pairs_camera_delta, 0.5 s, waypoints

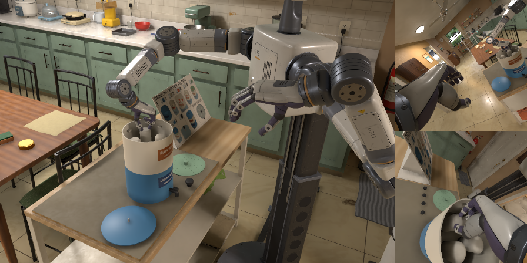R -215 -17 1414, -3 87 49, 85 -24 47, 11, tips 15 29 124, 15 66 126, 6 44 74, -10 40 67, -21 39 60. L 116 -22 749, -40 70 59, 81 57 -13, 50, tips 15 -14 125, 21 -79 125, 4 -79 125, -13 -80 121, -27 -82 110. Base. Camera 1776, 3 -87 -49

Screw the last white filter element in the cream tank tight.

R: position x=+0 y=+5 z=+4 rotation rx=-1.9 ry=+57.4 rz=+31.9 grip=+1 thumb thumb_x=+1 thumb_y=-1 thumb_z=+0 index index_x=+0 index_y=-1 index_z=+0 middle middle_x=+0 middle_y=+0 middle_z=+0 ring ring_x=+0 ring_y=+0 ring_z=+0 little little_x=+0 little_y=+0 little_z=+0 | L: position x=-2 y=-1 z=+1 rotation rx=+0.0 ry=+0.0 rz=-0.1 grip=-1 thumb thumb_x=+0 thumb_y=+0 thumb_z=+0 index index_x=+0 index_y=+0 index_z=+0 middle middle_x=+0 middle_y=+0 middle_z=+0 ring ring_x=+0 ring_y=+0 ring_z=+0 little little_x=+0 little_y=+0 little_z=+0 | base forward=+0 left=+0 turn_left=+0.0
